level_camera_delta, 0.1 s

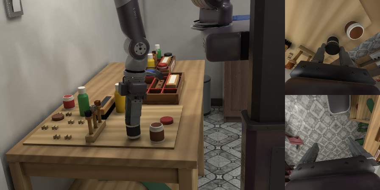R 575 126 1256, 0 100 0, -100 0 9, 94. L -63 401 937, -14 99 -5, 35 1 -94, 45. Base. Camera 480, -3 33 94, 100 8 0

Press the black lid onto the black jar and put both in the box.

R500500500500500500500 L507479525500509500490 B500500500
